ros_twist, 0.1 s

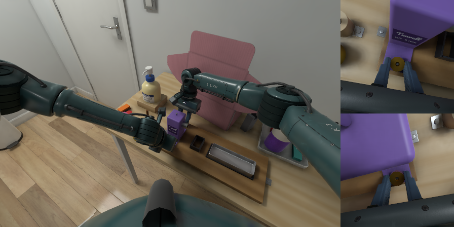R 559 -85 44, -16 11 -98, 60 80 -1, 27. L 443 -8 45, 41 -26 -87, -52 -85 0, 26. Base. Head -3 44. Camera 111 -4 531, 71 -4 -70, -5 -100 0

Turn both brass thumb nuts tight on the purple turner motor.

right_twist: {linear: {x: -0.003, y: -0.002, z: 0.000}, angular: {x: 0.00, y: 0.00, z: -1.52}}
right_gripper: {position: 0.022}
left_twist: {linear: {x: 0.002, y: 0.005, z: -0.001}, angular: {x: 0.03, y: 0.00, z: -1.55}}
left_gripper: {position: 0.022}
cmd_vel: {linear: {x: 0.000, y: 0.000}, angular: {z: 0.00}}
head: {pan: 0.00, tilt: 0.00}
